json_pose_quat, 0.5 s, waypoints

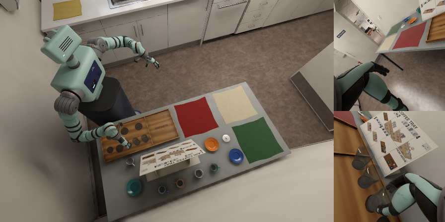R 326 -348 924, 0 0 -100, 80 -60 0, 43, tips 13 10 105, 17 65 105, 4 65 105. L 397 287 1053, 0 0 -100, -100 0 0, 81, tips 13 10 103, 18 -89 104, 3 -89 105. Base. Camera 681 -514 2066, -8 39 -92, 98 17 -2
{"right": {"position": [0.326, -0.348, 0.924], "rotation": [0.001, 0.893, 0.450, -0.001], "gripper": 0.043, "thumb": [0.013, 0.010, 0.105], "index": [0.017, 0.065, 0.105], "middle": [0.004, 0.065, 0.105]}, "left": {"position": [0.397, 0.287, 1.053], "rotation": [0.001, 0.707, -0.707, -0.001], "gripper": 0.081, "thumb": [0.013, 0.010, 0.103], "index": [0.018, -0.089, 0.104], "middle": [0.003, -0.089, 0.105]}, "base": [0.000, 0.000, 0.000]}

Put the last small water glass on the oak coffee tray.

{"right": {"position": [0.326, -0.348, 0.922], "gripper": 0.028, "thumb": [0.014, 0.024, 0.103], "index": [0.017, 0.056, 0.104], "middle": [0.004, 0.060, 0.104]}, "left": {"rotation": [0.000, 0.707, -0.707, -0.001]}}
